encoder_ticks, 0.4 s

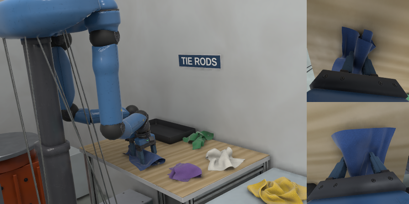R joints -34 -10 99 -3 -83 -54, 341 -54 877, 10 0 -99, -99 2 -10, 67. L joints -28 -7 96 0 -89 -64, 354 72 878, 0 0 -100, 100 -2 0, 27. Torso joints 845. Base. Camera -632 -1452 1544, 58 78 -22, 79 -61 -9
1660,1931,3171,2011,1099,1428,67,1735,1968,3138,2050,1037,1322,27,845,0,0,2048

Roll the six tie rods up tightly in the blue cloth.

1658,1913,3182,2007,1107,1426,78,1735,1968,3138,2049,1038,1322,23,845,0,0,2048
